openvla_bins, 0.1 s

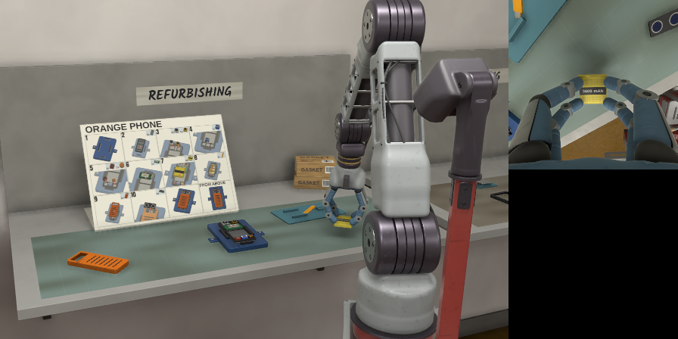R 240 125 1685, -2 92 39, 97 11 -20, 29, tips 18 -22 146, 18 23 146, -18 23 146, -18 -24 146. Base. Camera 661, 1 -96 -29

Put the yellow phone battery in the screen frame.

111 123 125 139 117 127 28 128 128 128 128 128 128 128 128 128 128 128 128 128 128 128
